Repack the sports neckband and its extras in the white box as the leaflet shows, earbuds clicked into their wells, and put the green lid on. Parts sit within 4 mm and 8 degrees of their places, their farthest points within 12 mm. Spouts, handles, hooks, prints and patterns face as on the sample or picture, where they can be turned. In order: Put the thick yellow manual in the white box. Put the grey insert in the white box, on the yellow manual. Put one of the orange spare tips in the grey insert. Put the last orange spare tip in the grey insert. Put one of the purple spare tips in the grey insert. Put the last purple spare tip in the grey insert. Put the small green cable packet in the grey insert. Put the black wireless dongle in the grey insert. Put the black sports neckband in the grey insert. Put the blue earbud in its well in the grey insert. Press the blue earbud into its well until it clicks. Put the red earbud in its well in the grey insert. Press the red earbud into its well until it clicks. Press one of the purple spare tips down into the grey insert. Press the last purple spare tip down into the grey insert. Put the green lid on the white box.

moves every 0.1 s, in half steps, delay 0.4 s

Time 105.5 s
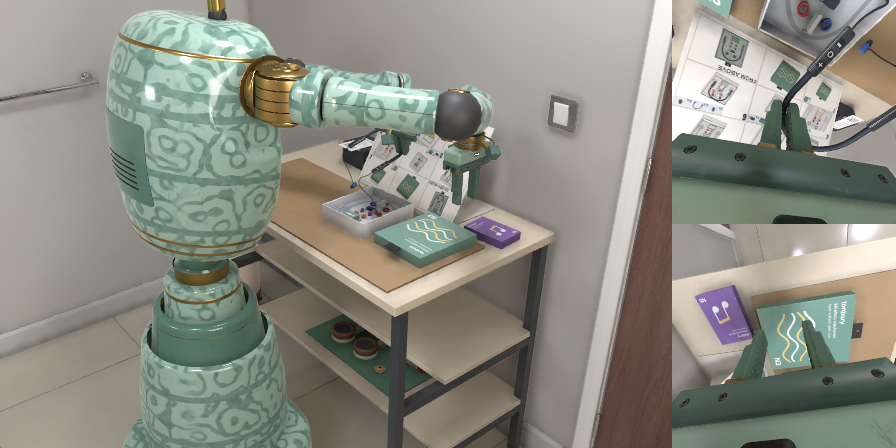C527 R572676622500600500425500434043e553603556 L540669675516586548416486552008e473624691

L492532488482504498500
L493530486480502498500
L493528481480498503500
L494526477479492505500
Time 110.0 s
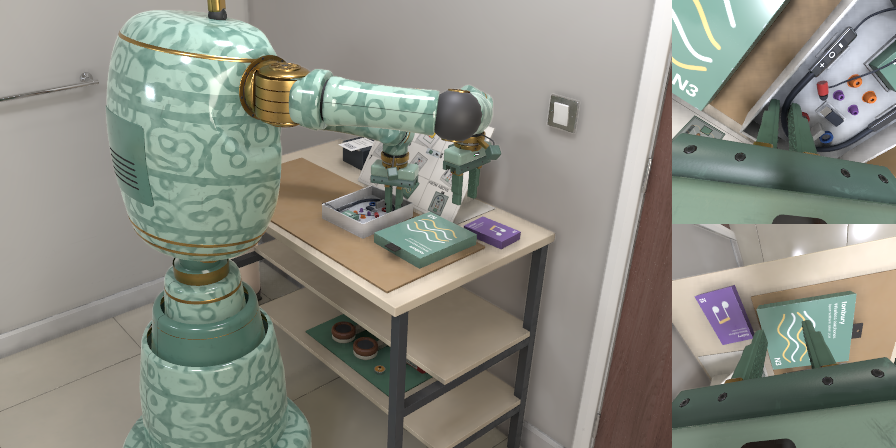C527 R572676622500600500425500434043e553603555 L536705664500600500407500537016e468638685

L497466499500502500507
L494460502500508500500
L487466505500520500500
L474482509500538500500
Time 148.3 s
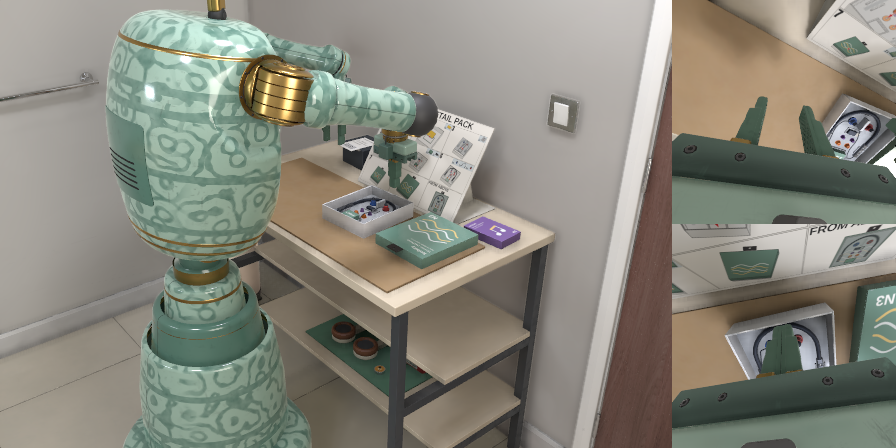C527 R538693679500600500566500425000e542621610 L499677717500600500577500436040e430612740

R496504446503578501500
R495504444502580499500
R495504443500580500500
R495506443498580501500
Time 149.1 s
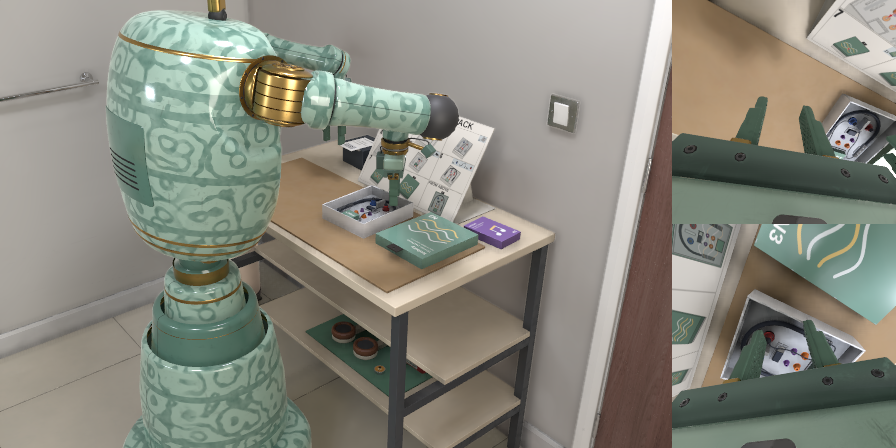C527 R537694660500600501477501403047e550617594 L499677717500600500577500436040e430613740

R495506444500580500500e506488458
R495504444500578500500
R495504443500580500500
R495506443499580503500
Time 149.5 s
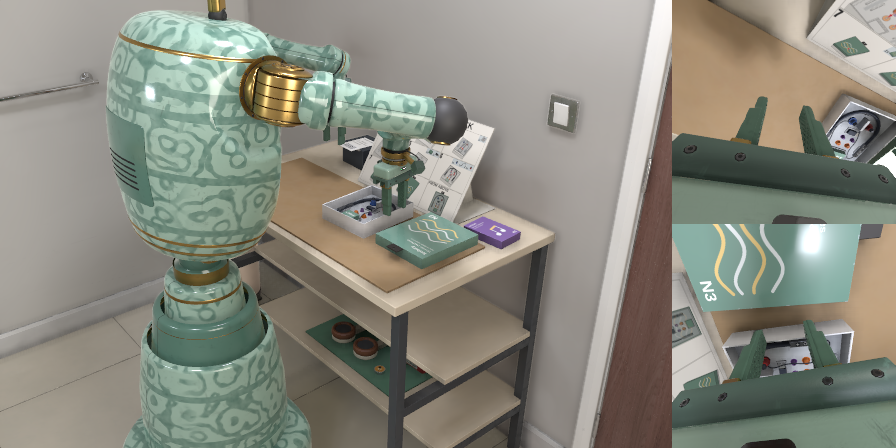C527 R535696646500600501421501439047e553615581 L499677716500600500577500436040e430613740

R495506443501580502500
R495506443500580500500
R493504443500578500500
R493504445500578500500
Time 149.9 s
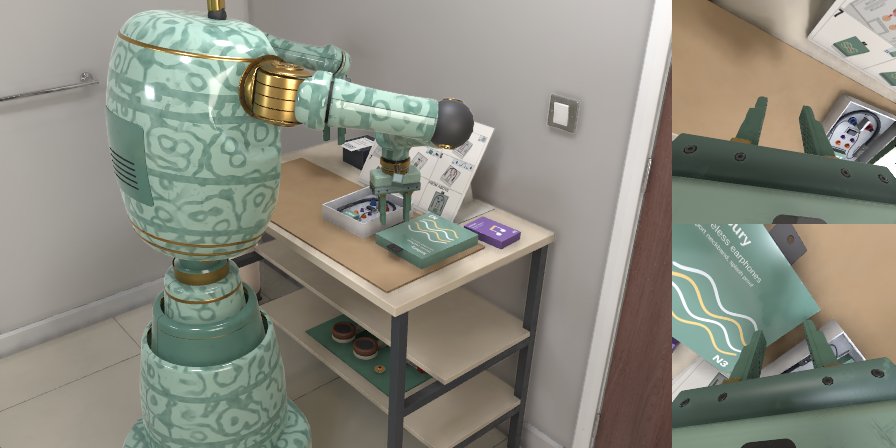C527 R534697635501600501401501486047e553614574 L499677716500600500577500436040e430613740

R496504446500576500500
R497506455500562500500
R497504467500546500500
R498502482500528500500
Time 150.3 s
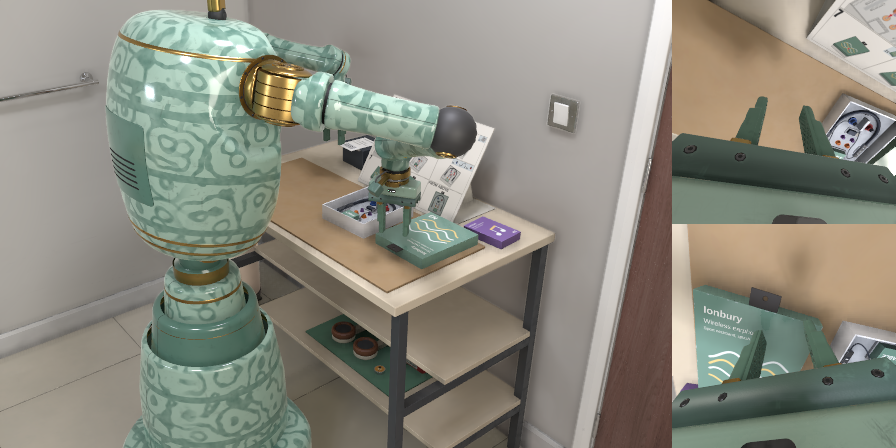C527 R533698623500600501410500544047e553614562 L499677716500600500577500436040e430613740

hold
R499500498498502501500
hold
hold
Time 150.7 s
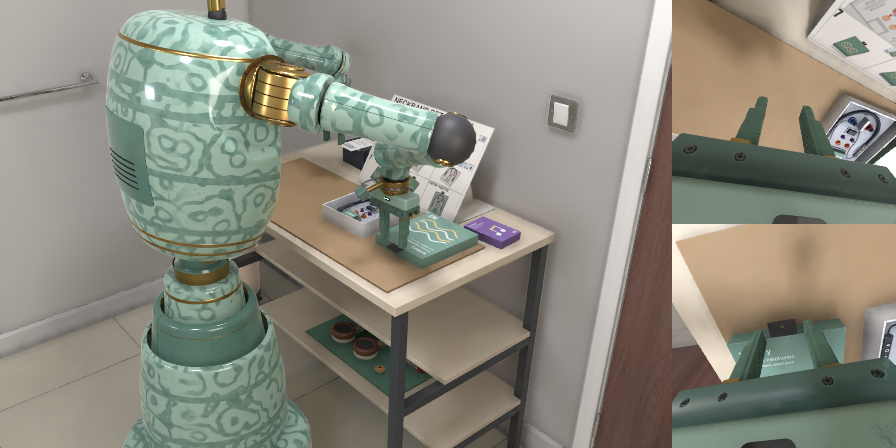C527 R533699615501600500436500577047e551614553 L499677716500600500577500436040e430613740

R500506500
R500512500
R498522501
R498528501502500499500
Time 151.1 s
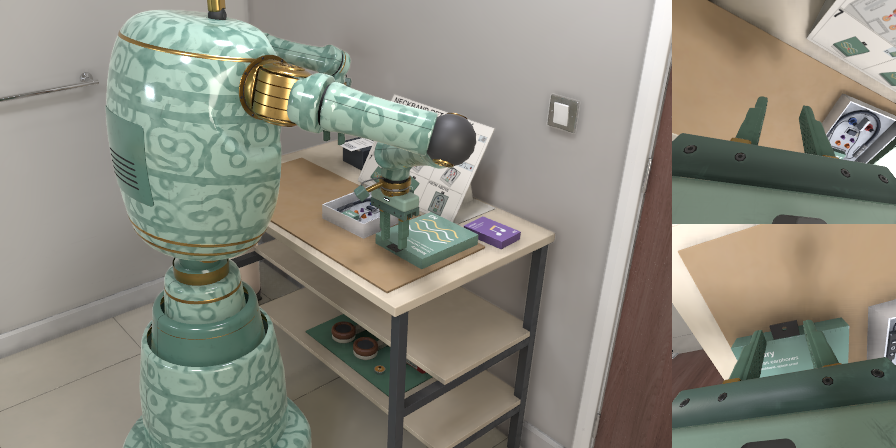C527 R533699614500600500438500579047e551614552 L499677717500600500577500436040e430613740

R498524501
R497514499
hold
R500500500
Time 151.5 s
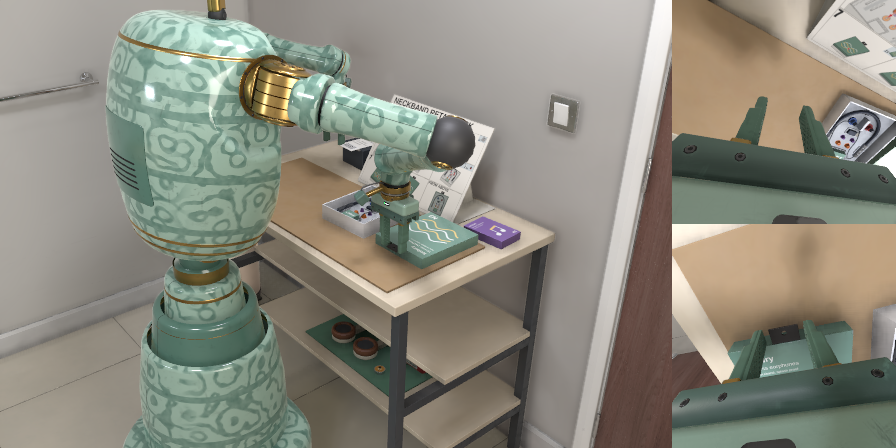C527 R533703615500600500438500579047e551615553 L499677716500600500577500436040e430613740

R500500500500500500493
hold
R499500498500500500493
hold
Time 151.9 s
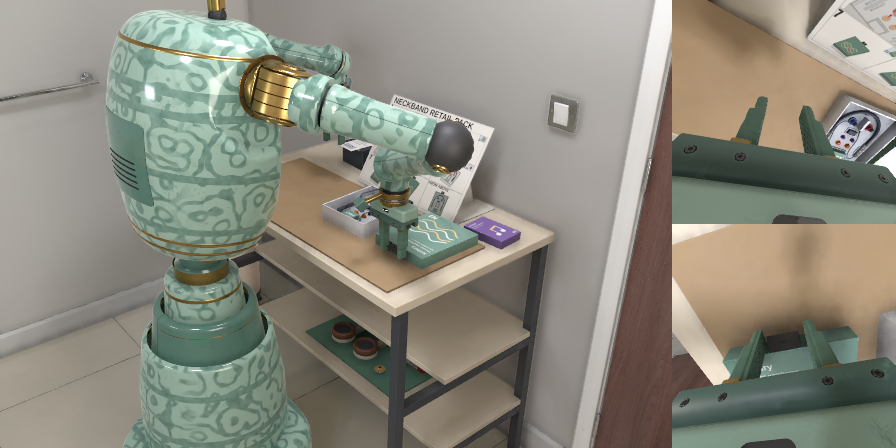C527 R532705614501600500438500579047e550617554 L499677716500600500577500436040e430613740

R500498500500500500493
hold
hold
hold
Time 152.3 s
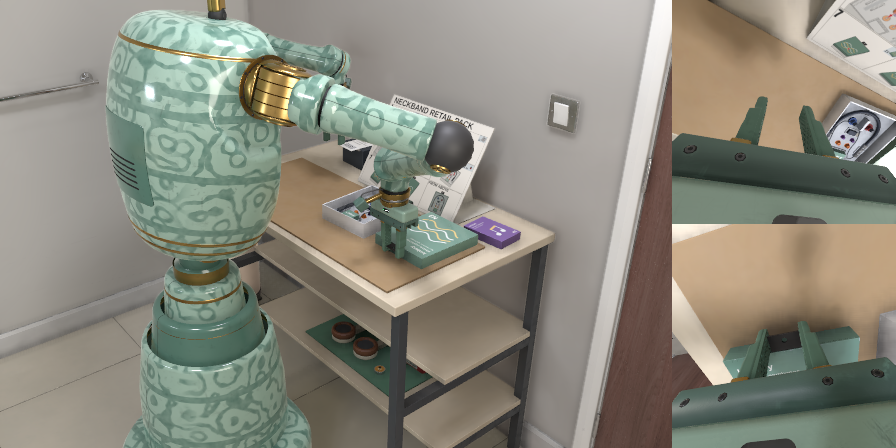C527 R533706614500600500438500579034e550617554 L499677716500600500577500436040e430613740

R499486498e504486499
R500468500
R500448506500492500500
R501440515500482500500
R502454525500466500500
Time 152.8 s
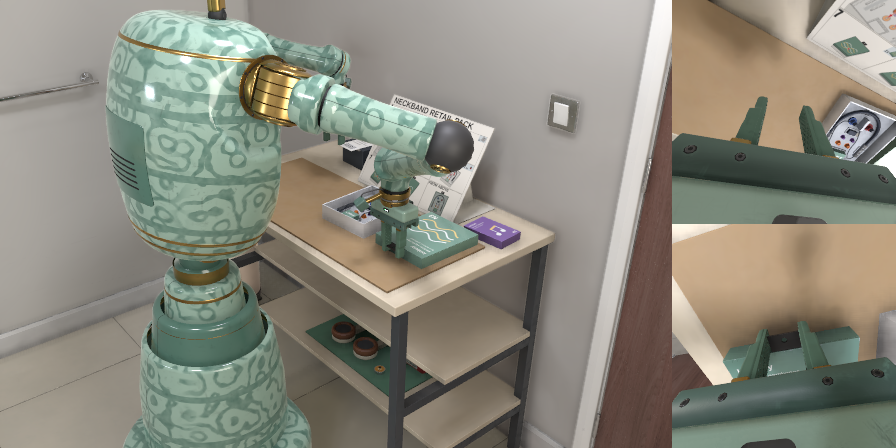C527 R533705614500600500438500579034e550617554 L499677716500600500577500436040e430613740

R504476535498450501500
R503490544498438501500
R505496549500434500500
R505498549502432499500
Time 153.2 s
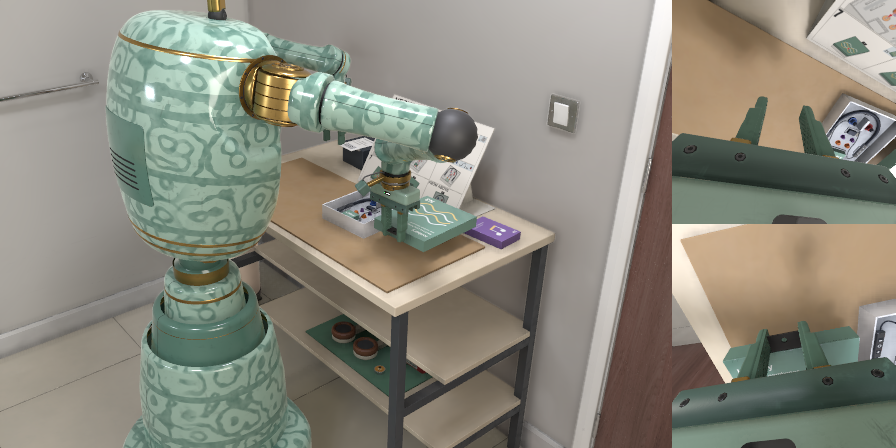C527 R533695617500600501431500572034e551612553 L499677716500600500577500436040e430613740

R504498547502432499500
R503498550500432500500
R505500549500432500500
R504500547500432500500
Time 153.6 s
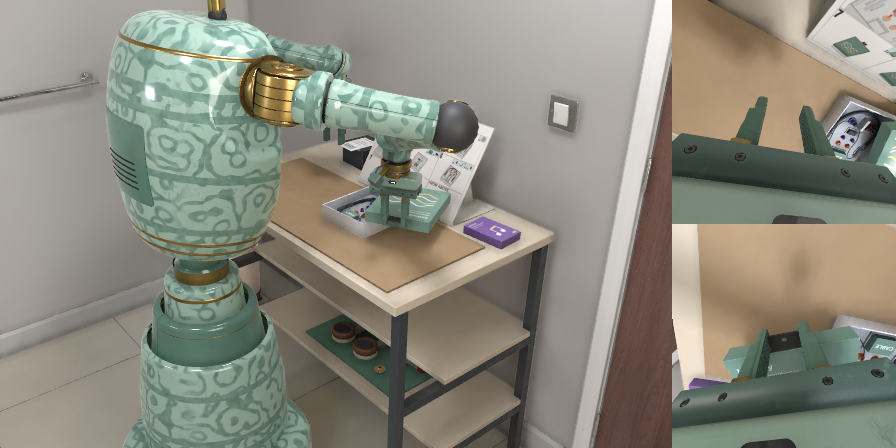C527 R534693626500600500406500533034e553611562 L499677717500600500577500436040e430613740

R505498549502430499500
R505498549502430499500
R504498547501432497500
R502498548499432498500
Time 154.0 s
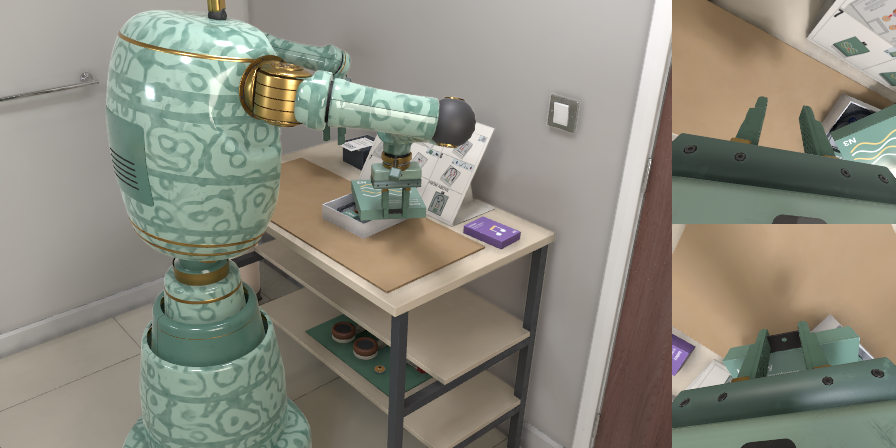C527 R535693638499600499403499476034e554613574 L499677717500600500577500436040e430613740

R502498548500432500500
R505498549500432500500
R504498547500432500500
R504498547500432500500
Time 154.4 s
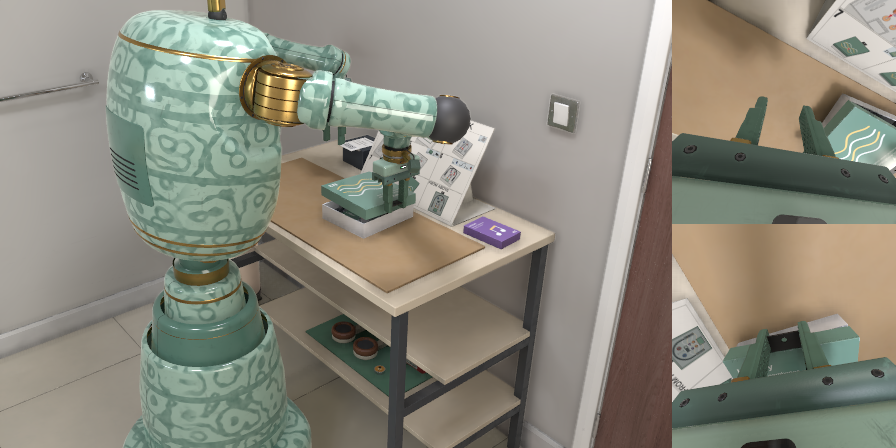C527 R536693649500600499428500431034e553615584 L499677716500600500577500436040e430613740

R505498549502432499500
R504500547502430499500
R504498547500432500500
R503498550500432500500e482504545
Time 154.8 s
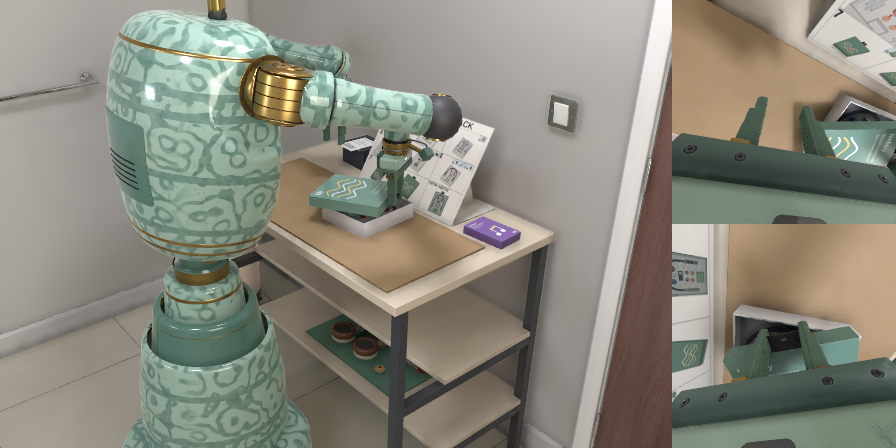C527 R537693659500600499471499404034e550617593 L499677717500600500577500436040e430613740

R502498548500432500500
R503498545502434499500
R504498541502440499500
R502498529500456500500
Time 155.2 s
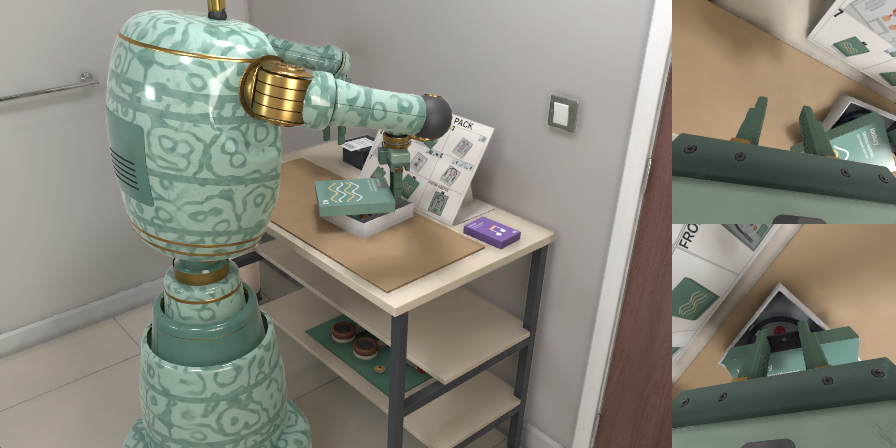C527 R538693669500600499516499401034e547619600 L499677716500600500577500436040e430613740

R502498518500474500500
R501498508502488499500
hold
hold
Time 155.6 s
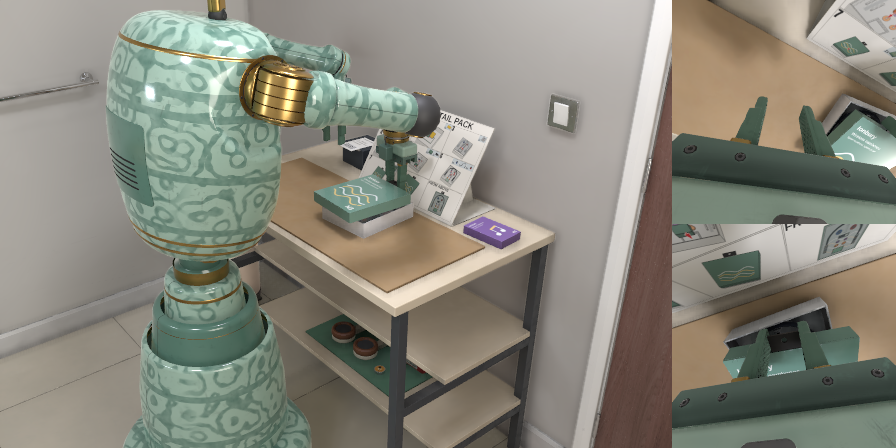C527 R539693679500600500561500421034e542621610 L499677717500600500577500436040e430613740

R499498498498500501500
hold
hold
R498500501
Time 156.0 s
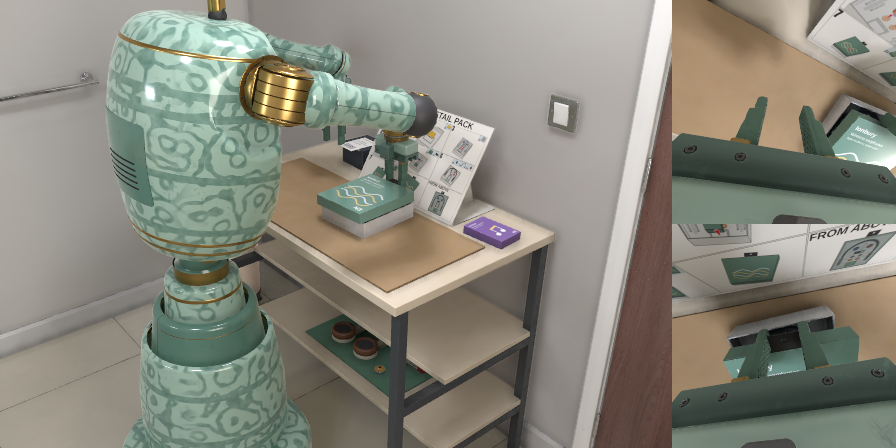C527 R539693680500600501566500424034e542621610 L499677716500600500577500436040e430613740

R499500504
R500502506500498500500
R501504508
R503504508500498500500
R503502509
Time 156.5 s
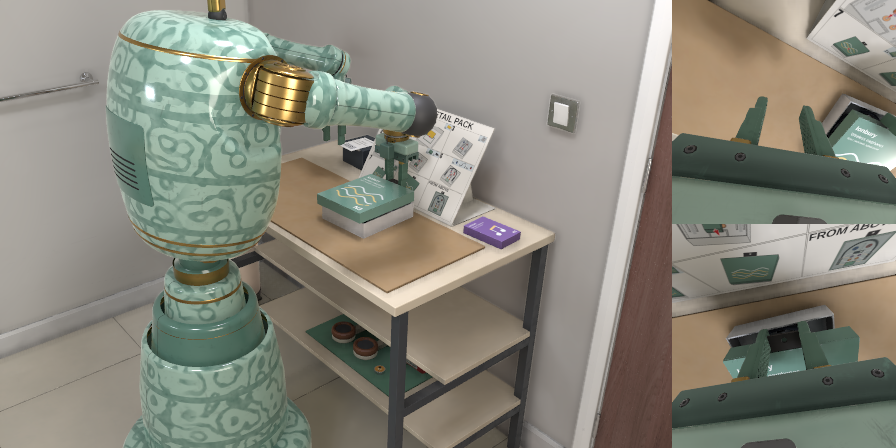C527 R539693680500600500566500425034e541621611 L499677716500600500577500436040e430613740

R501502510500498500500
R501504508
R501504508
R500504506502498499500
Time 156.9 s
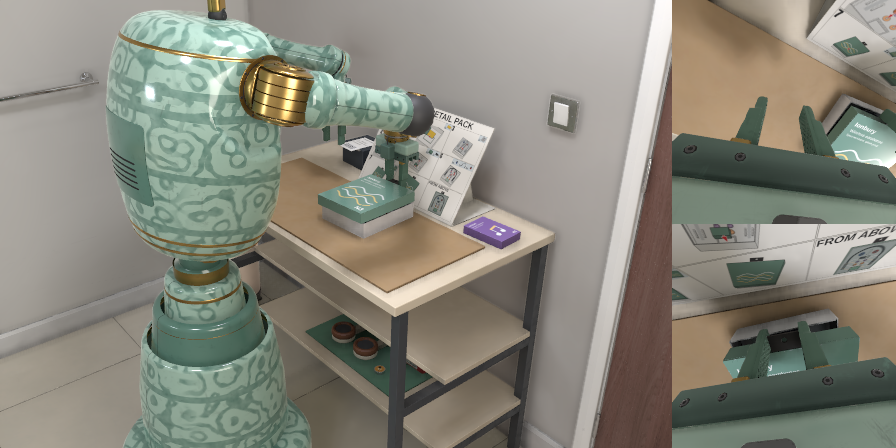C527 R540694682500600500567500425034e540622612 L499677717500600500577500436040e430613740

R501506502
R500508500
R500510500
R500514500
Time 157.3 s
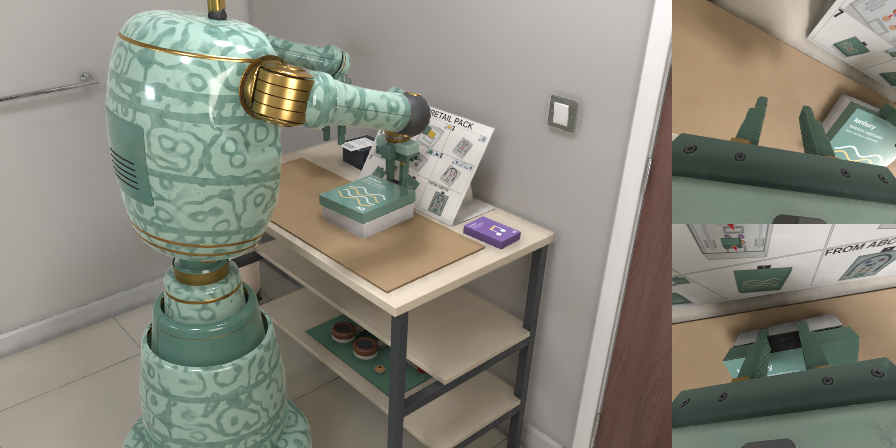C527 R540695684500600499567500426034e538623615 L499677717500600500577500436040e430613740

R500498500
hold
hold
hold
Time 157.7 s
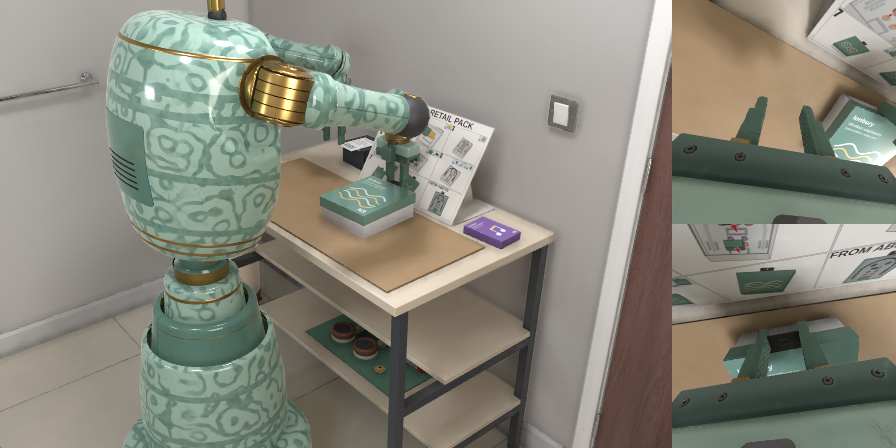C527 R540696684499600501568502427034e538624614 L499677716500600500577500436040e430613740

hold
hold
R497496499498500501500
hold
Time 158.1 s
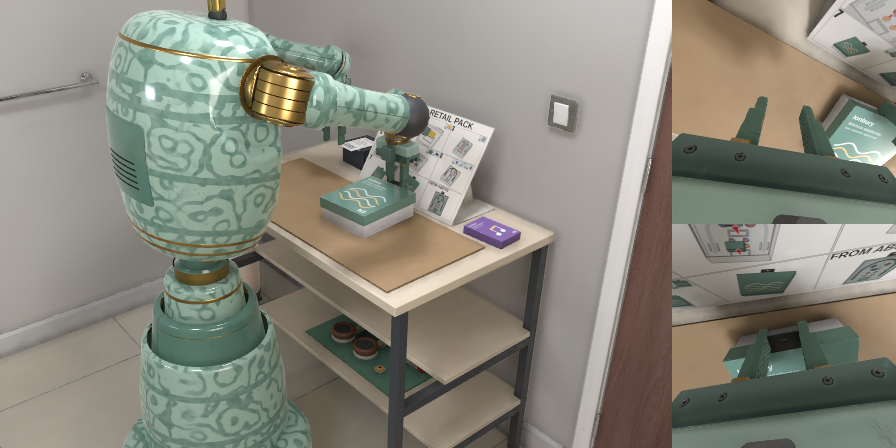C527 R540696684500600501568500426034e538624615 L499677717500600500577500436040e430613740

R499494498
R499492498
R499492498
R499492498
hold
